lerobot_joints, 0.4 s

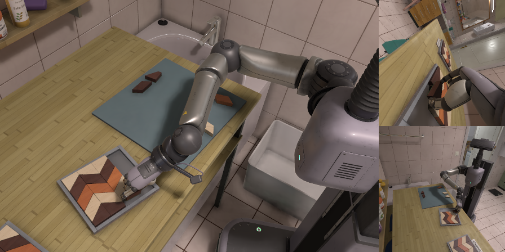R joints 86 20 83 104 -143 -56 47, 509 133 849, 36 -4 -93, 61 77 20, 26, tips 12 13 104, 13 64 105, 5 38 53, -9 36 47. Torso joints 687. Base. Camera 350 564 1618, 6 -66 -75, -98 -18 8
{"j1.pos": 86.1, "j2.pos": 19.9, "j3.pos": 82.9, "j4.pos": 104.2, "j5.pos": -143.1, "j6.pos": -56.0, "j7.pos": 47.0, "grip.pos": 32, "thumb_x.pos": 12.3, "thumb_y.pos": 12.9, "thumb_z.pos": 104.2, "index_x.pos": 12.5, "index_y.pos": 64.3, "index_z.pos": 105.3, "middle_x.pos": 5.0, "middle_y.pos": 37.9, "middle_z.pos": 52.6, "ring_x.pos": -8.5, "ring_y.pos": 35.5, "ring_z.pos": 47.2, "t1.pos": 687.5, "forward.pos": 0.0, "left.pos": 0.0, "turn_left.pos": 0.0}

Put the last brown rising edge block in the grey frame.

{"j1.pos": 85.0, "j2.pos": 19.9, "j3.pos": 82.3, "j4.pos": 104.5, "j5.pos": -146.6, "j6.pos": -56.0, "j7.pos": 48.5, "grip.pos": 13, "thumb_x.pos": 12.8, "thumb_y.pos": 25.3, "thumb_z.pos": 102.3, "index_x.pos": 13.7, "index_y.pos": 52.4, "index_z.pos": 103.4, "middle_x.pos": 5.0, "middle_y.pos": 37.9, "middle_z.pos": 52.5, "ring_x.pos": -8.5, "ring_y.pos": 35.6, "ring_z.pos": 47.1, "t1.pos": 687.4, "forward.pos": 0.0, "left.pos": 0.0, "turn_left.pos": 0.0}
